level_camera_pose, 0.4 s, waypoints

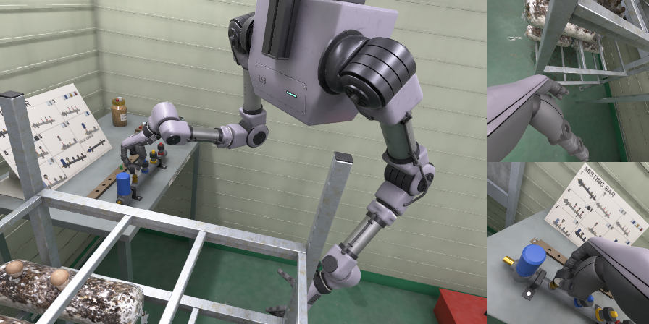R -303 560 907, -1 100 0, -99 -1 17, 11, tips 14 34 124, 22 60 126, 5 60 125, -12 42 57, -27 39 52. L 205 788 636, -68 44 58, 22 -64 74, 96, tips 15 12 123, 26 -105 124, 5 -106 125, -16 -106 122, -40 -102 103. Base. Camera 1546, 6 48 88, 99 -13 0
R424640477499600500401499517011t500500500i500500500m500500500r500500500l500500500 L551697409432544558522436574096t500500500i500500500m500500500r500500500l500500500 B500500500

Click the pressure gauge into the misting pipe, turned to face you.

R425640477500600500402500518000t508546470i498470485m500474485l500501499
